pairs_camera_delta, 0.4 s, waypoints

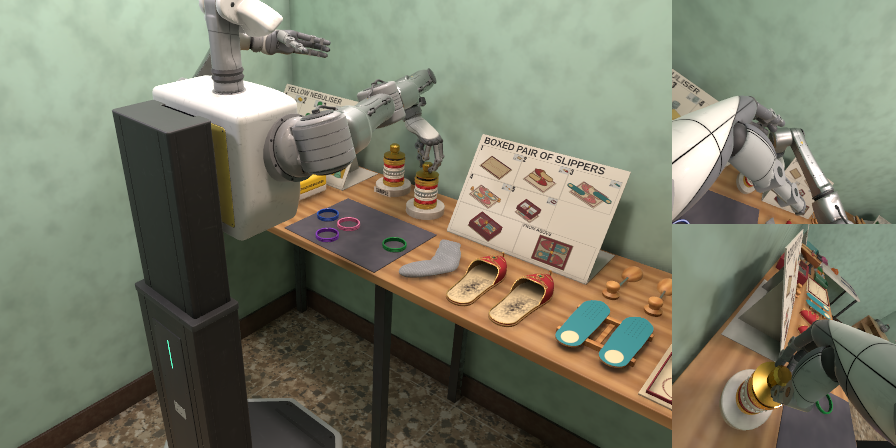R 279 -180 1801, 1 88 47, 63 36 -69, 24, tips 15 30 134, 26 71 136, 6 71 135, -11 46 60. L -59 -491 1640, 86 36 -35, -47 30 -83, 104, tips 9 10 133, 25 -112 135, 6 -113 135, -11 -113 131. Base. Camera 857, -1 -88 -47

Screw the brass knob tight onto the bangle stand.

R: position x=+1 y=+1 z=-1 rotation rx=+0.2 ry=-0.1 rz=-0.1 grip=-15 thumb thumb_x=-1 thumb_y=+13 thumb_z=-3 index index_x=-1 index_y=-8 index_z=-2 middle middle_x=+0 middle_y=-7 middle_z=-2 ring ring_x=+0 ring_y=-1 ring_z=+1 | L: position x=+1 y=+0 z=+0 thumb thumb_x=+0 thumb_y=+0 thumb_z=+0 | base forward=+0 left=+0 turn_left=+0.0
